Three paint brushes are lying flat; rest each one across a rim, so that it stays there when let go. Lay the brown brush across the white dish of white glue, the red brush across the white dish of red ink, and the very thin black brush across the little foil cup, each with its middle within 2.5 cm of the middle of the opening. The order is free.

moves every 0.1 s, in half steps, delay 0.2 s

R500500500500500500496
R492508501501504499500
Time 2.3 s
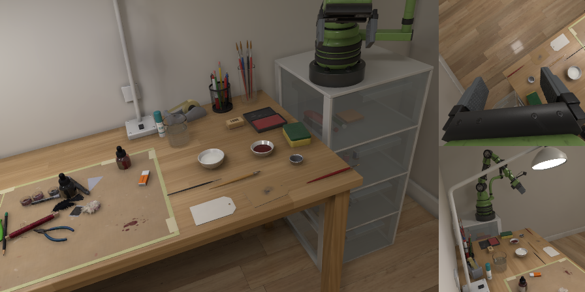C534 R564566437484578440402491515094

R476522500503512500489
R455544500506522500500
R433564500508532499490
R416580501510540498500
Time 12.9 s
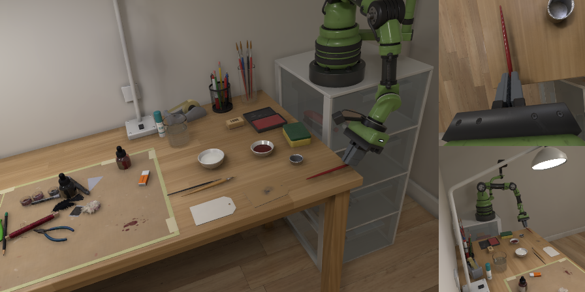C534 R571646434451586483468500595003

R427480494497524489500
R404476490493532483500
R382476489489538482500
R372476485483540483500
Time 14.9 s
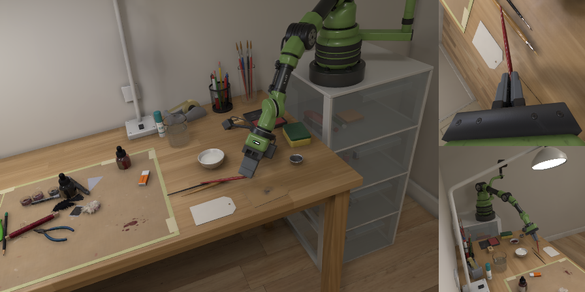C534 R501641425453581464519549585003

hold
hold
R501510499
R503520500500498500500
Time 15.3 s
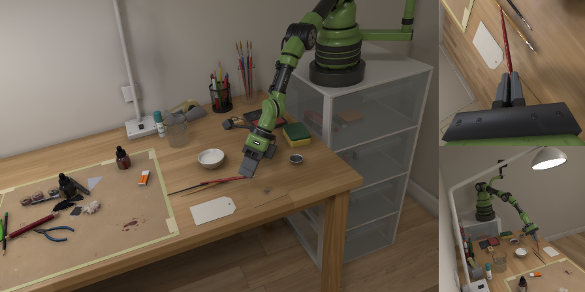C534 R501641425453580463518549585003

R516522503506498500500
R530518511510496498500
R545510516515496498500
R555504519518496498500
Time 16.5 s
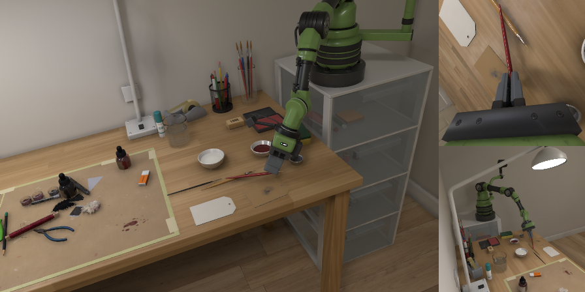C534 R520644431456588480516529594003

R549488520515498498500
R536478513
R522480509
R510486504503500500500
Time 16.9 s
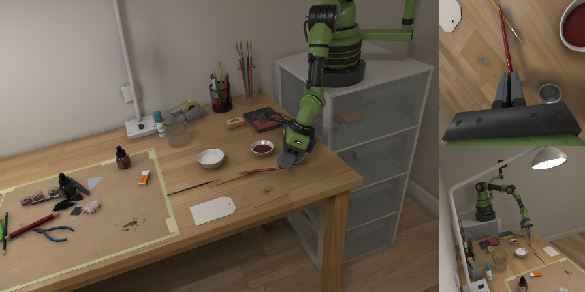C534 R528644435458590489515519597003

hold
hold
R500500500
hold
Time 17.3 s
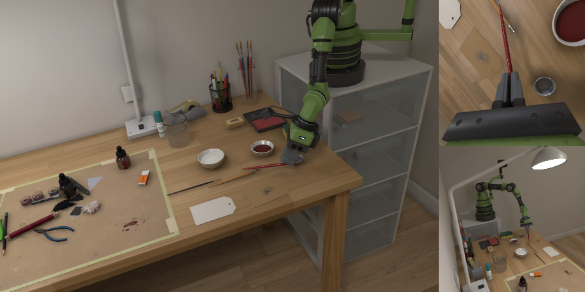C534 R530641435458590490514517597003

R499498501
R498490509503502500500
R496480520504508501500
R493482544511518502500
R490490569517528505500
R485502589522534506500
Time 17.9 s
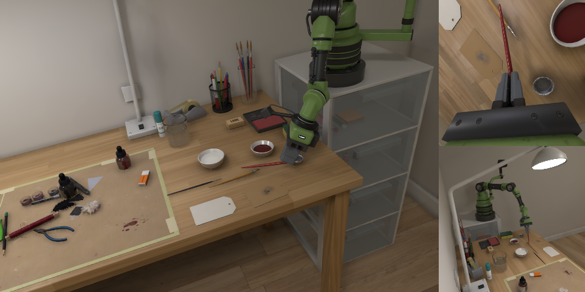C534 R530640436458590491515517597003

R485508599524538506500
R486510594523536507500
R489514584522532506500
R492520560514524505500
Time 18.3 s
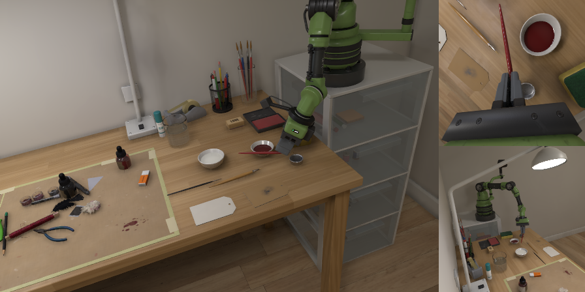C534 R528640450455589509533507594003

R496524534509514502500
R498520514
R499512504
hold
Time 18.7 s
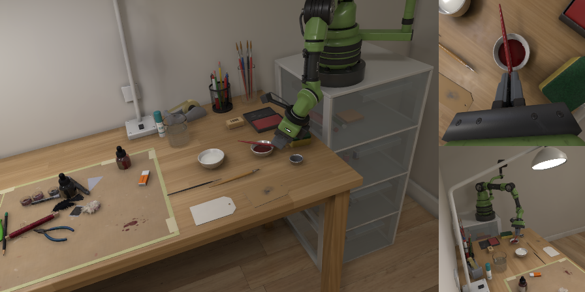C534 R527642459455587521544501590003

hold
hold
R500500500500500500517
hold
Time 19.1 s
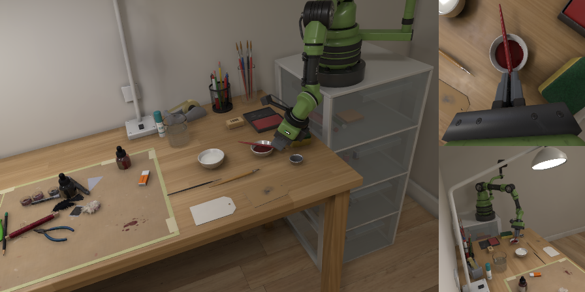C534 R527644459455587522544500590003

hold
hold
R500496500
R499482499
R497466497500496500500
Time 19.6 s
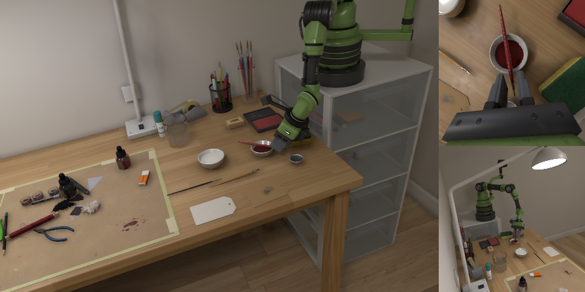C534 R527644459455587522544500590020

R487464488500484503500
R476474479502472504503
R466486469500460506500
R461494463499456507503
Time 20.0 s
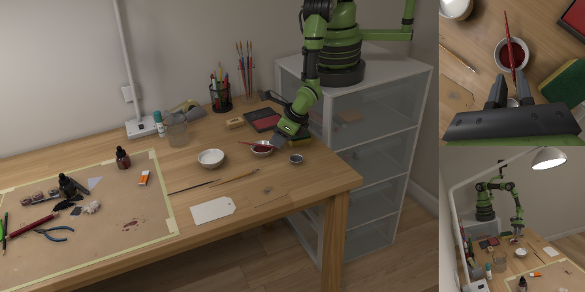C534 R526639458454586520541500591020

R459498461499452507500
R461502460501452508500
R459504458501452508500
R459504458501452508500
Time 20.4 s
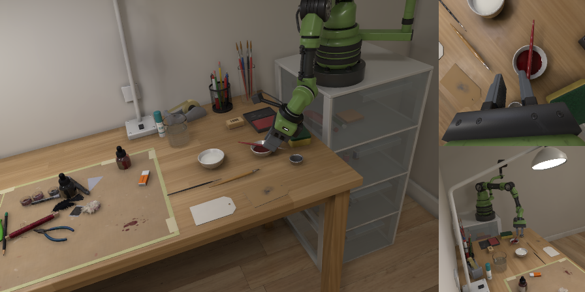C534 R520638453448585509519501598025

R459504458501452508500
R461504460501452508500
R462504461499454507500
R465506464500456506500
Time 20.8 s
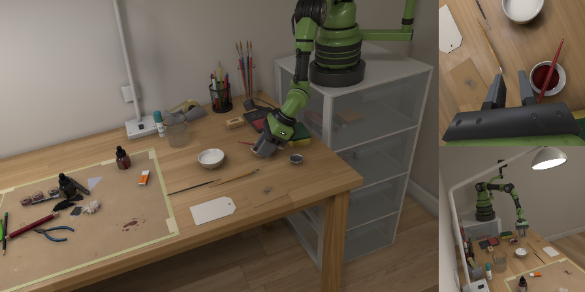C534 R514639447443582495493501600025

R471504472500464506500
R479504479500472506500
R487502488
R493502493
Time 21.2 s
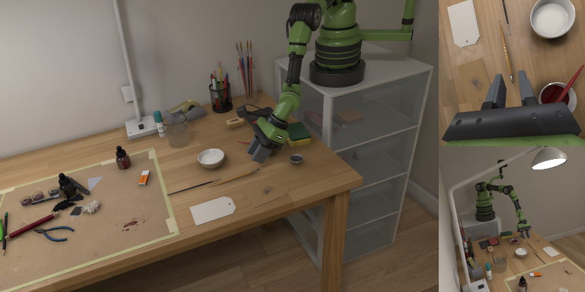C534 R508640441443580483471500596025

hold
hold
hold
R497512497
R494524498
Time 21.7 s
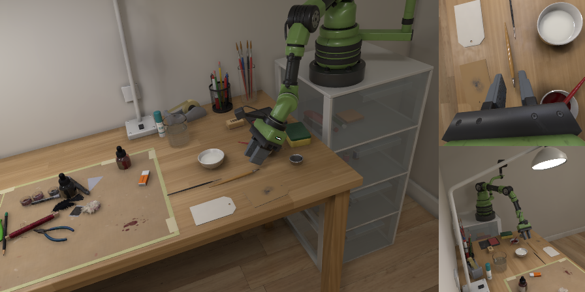C534 R507640440443580480466500594025

R493540496
R491546498
R494544498
R496534499
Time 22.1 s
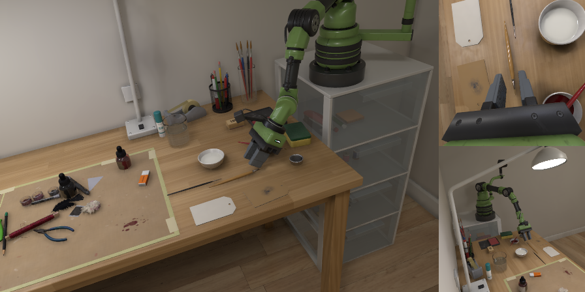C534 R506643440443580480466500594025

R499522499
hold
hold
R500504500500500500503
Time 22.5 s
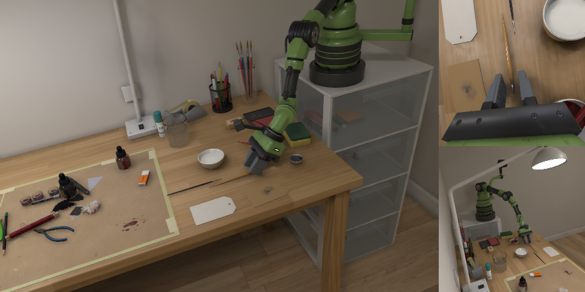C534 R506649440443580480466500594025

R500504500500500500475
hold
R499504501500500500500
hold
